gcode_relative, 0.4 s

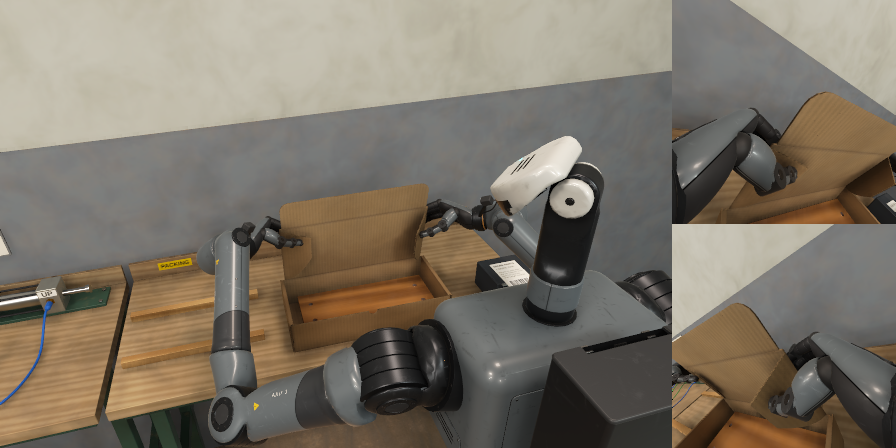R 599 -50 1070, 4 90 -43, 99 4 16, 36, tips 16 19 124, 26 71 125, 6 72 125, -15 73 121. L 626 268 1086, 3 -90 -42, -99 4 -16, 5, tips 17 -27 122, 23 -47 123, 6 -49 122, -13 -48 121. Base. Camera -367 383 1688, 85 -19 -50, -24 -97 -5

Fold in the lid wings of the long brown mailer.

T1 G91 G1 X-27.8 Y-2.3 Z-13.4 A-2.7 B-11.1 C5.0 S34.8
T2 G91 G1 X-31.5 Y1.4 Z-11.8 A0.6 B-12.7 C-2.5 S0.0
T2 M100 (thumb) 1.0 -15.5 -6.7
T2 M100 (index) -1.3 7.4 -3.9
T2 M100 (middle) 0.0 10.0 -2.0
T2 M100 (ring) 0.0 1.6 -0.2
